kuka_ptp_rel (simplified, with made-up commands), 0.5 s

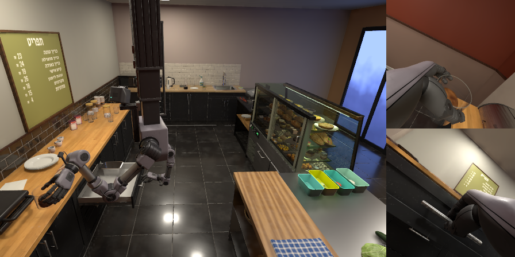R joints -43 0 55 16 80 -4, 70 -327 32, 79 -23 -57, 55 -14 82, 0, tips 15 38 124, 21 53 126, 5 54 125, -12 56 122, -29 51 110. L joints 43 4 112 -45 -99 91, 560 422 619, 84 19 -50, 23 -97 0, 78, tips 15 0 124, 25 -92 125, 5 -93 125, -15 -91 121, -36 -86 109. Torso joints 460. Base. Camera 182 1371 1287, -31 -87 -39, -95 33 2

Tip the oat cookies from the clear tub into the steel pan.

R: PTP_REL {A1 0.19, A2 0.19, A3 0.91, A4 0.18, A5 -1.02, A6 -0.20}
R: GRIP(3.3)
R: SET_thumb({thumb_x -5.1, thumb_y -30.8, thumb_z 12.6})
R: SET_index({index_x 2.3, index_y 25.4, index_z 9.8})
R: SET_middle({middle_x 0.0, middle_y 9.1, middle_z 3.8})
R: SET_ring({ring_x -0.2, ring_y 6.4, ring_z 0.7})
R: SET_little({little_x 0.8, little_y 5.8, little_z 1.3})
L: PTP_REL {A1 -12.76, A2 3.46, A3 6.81, A4 9.62, A5 5.45, A6 3.52}
L: GRIP(62.6)
